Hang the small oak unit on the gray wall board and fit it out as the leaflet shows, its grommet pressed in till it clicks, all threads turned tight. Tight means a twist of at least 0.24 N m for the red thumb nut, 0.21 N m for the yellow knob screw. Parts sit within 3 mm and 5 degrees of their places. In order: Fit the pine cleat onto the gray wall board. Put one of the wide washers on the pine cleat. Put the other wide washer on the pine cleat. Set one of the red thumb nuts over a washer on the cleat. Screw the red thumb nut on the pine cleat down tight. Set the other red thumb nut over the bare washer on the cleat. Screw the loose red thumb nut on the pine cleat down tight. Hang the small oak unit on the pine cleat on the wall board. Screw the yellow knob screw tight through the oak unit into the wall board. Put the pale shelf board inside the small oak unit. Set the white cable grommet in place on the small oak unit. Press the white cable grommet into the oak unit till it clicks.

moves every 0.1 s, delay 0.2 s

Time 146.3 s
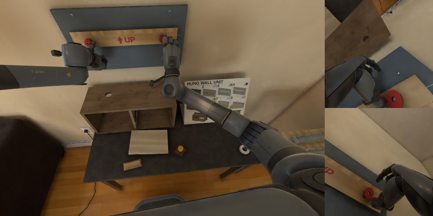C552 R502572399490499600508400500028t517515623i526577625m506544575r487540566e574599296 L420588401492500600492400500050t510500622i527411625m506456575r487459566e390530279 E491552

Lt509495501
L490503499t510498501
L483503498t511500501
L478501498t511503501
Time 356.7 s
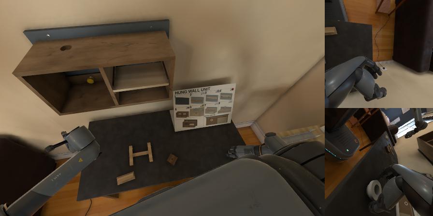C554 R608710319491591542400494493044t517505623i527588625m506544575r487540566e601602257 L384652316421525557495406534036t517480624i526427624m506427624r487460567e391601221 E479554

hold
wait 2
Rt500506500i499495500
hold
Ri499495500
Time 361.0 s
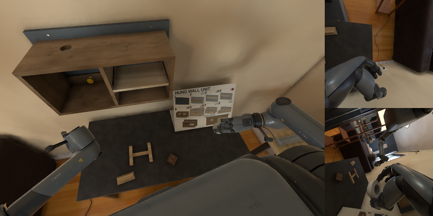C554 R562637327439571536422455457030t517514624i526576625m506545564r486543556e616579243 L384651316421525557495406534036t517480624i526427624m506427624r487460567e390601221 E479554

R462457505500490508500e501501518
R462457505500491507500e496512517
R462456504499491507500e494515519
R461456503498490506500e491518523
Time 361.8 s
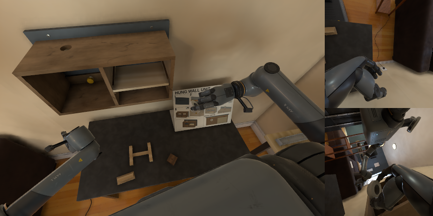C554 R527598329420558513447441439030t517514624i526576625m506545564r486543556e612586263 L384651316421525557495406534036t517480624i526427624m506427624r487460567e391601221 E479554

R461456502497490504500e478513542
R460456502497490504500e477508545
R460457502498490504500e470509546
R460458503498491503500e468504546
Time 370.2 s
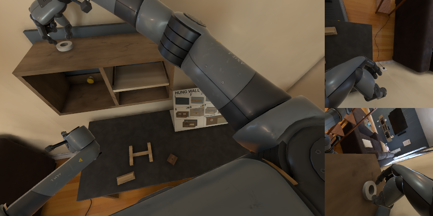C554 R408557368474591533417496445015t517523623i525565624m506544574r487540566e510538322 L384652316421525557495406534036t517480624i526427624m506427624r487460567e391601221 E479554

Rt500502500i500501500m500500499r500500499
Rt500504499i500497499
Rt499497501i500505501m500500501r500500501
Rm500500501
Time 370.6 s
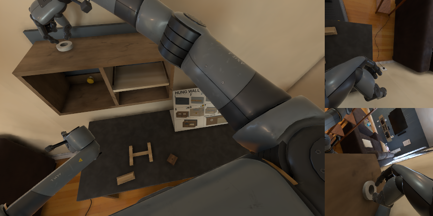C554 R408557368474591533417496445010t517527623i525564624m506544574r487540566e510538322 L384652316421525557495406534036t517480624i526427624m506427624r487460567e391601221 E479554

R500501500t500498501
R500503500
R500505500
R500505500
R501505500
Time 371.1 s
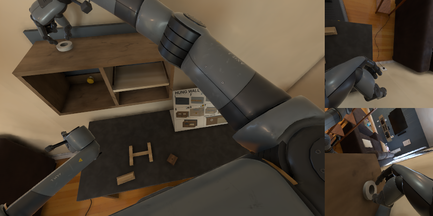C554 R408558368473591533417496445013t517525624i525567624m506544575r487540567e510539322 L384652316421525557495406534036t517480624i526427624m506427624r487460567e391601221 E479554

R501505500
R501507500
R500509500i500500501
R500511501i500501501
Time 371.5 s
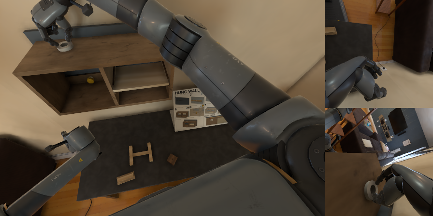C553 R408559369473590533417495445013t517525624i525567624m506544575r487540567e511540323 L384652316421524557495406534036t517480624i526427624m506427624r487460567e391601221 E479554

R500513501
R500515501
R500517502
Rt502501500i500502501
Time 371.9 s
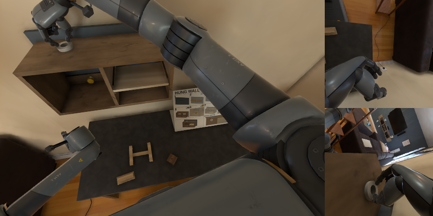C553 R407559369472590533417495445013t515525624i525566625m506544575r487540567e511541324 L384651316421524557495406534036t517480624i526427624m506427624r487460567e390601222 E479554

R500517502t502501500
Ri500503501
R501517502500499497500
hold
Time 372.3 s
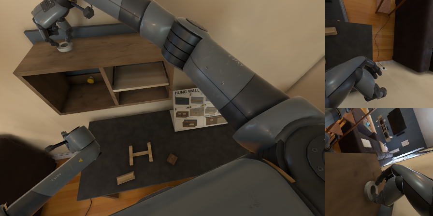C553 R407559369471590533417493445012t517525624i525565624m506544575r487540567e511541324 L384651316421524557495406534036t517480624i526427624m506427624r487460567e390601222 E479554

Ri501504501
R500511501
R500502501
R501492498i500504502
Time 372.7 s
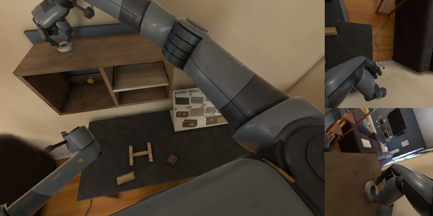C553 R407559369471590533417493445012t517526624i525566624m506544575r487540567e511541324 L384651316421524557495406534036t517480624i526427624m506427624r487460567e390601222 E479554

R501482494
R503475487t499500500i500499500
R504474479i500497499e513491504
R505474476
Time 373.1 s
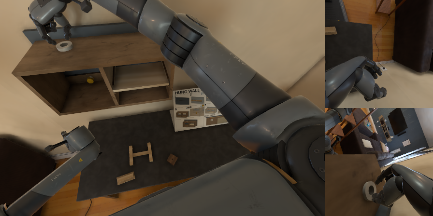C554 R408554366473591533417495445015t517526624i526571626m506544575r487540567e512538323 L384652316421525557495406534036t517480624i526427624m506427624r487460567e391601221 E479554

R505475476
R503484484
R501493494
hold
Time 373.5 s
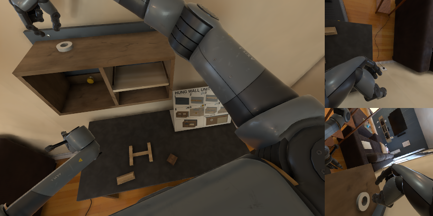C554 R410544357473590533417496444013t517526624i525568625m506544575r487540567e516535325 L384651316421524557495406534036t517480624i526427624m506427624r487460567e390601221 E479554

hold
hold
hold
R510498488t500496500i500503500
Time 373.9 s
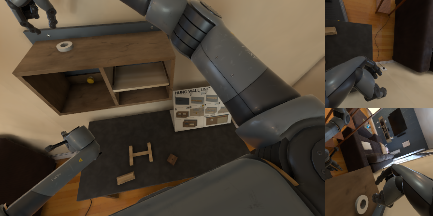C554 R410543356473591533417496444013t517526624i525568625m506544575r487540567e517534325 L384652316421525557495406534036t517480624i526427624m506427624r487460567e391601221 E479554

R521497477t500491500i501508500
R527496474t500486500i501514500
R526495474t500486500i501514500
R525496474e530503506
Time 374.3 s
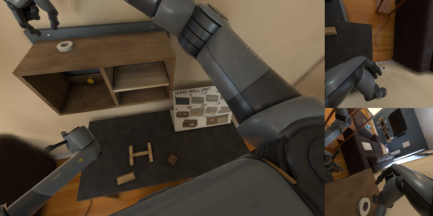C554 R416542350473590533417496445021t516520624i526572625m506544575r487540567e526537328 L384652316422525557495406534036t517480624i526427624m506427624r487460567e391601221 E479554

R522497476499500500500
R513498485
R505499495
hold
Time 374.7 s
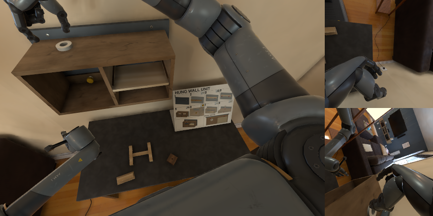C554 R426540339473590533417495445038t516509624i527584625m506544575r487540567e536538331 L384651316422525557495406534036t517480624i526427624m506427624r487460567e390601221 E479554

hold
hold
hold
hold
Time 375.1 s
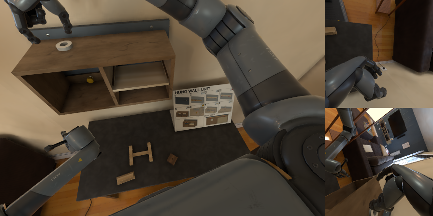C554 R426540339473591533417495445039t516509624i527584625m506544575r487540567e536538330 L384651316421525557495406534036t517480624i526427624m506427624r487460567e391601221 E479554

hold
hold
hold
hold
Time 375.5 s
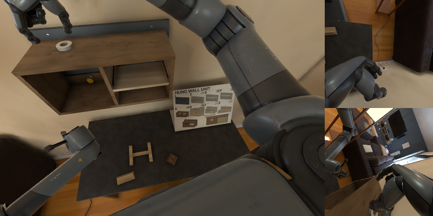C554 R426540339473591533417495445039t516509624i527584625m506544575r487540567e536538331 L384651316421525557495406534036t517480624i526427624m506427624r487460567e390601221 E479554

hold
hold
hold
hold
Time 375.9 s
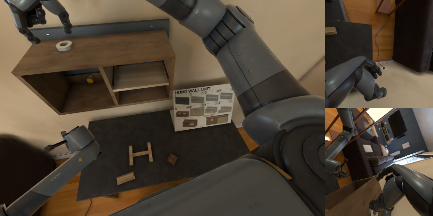C554 R426540339473591533417495445039t516509624i527584625m506544575r487540567e536538330 L384651316421525557495406534036t517480624i526427624m506427624r487460567e390601221 E479554

done
